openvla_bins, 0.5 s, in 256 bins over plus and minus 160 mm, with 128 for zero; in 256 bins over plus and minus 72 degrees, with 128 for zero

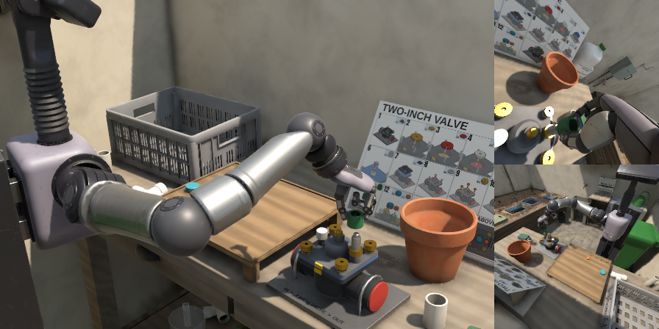R 207 96 1109, 3 91 42, 100 -2 -4, 16, tips 13 20 104, 13 58 105, 5 38 53, -8 36 47. Base. Camera 768, -4 -91 -42

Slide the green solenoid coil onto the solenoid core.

129 133 130 128 128 128 2 128 128 128 128 128 128 128 128 128 128 128 128 128 128 128
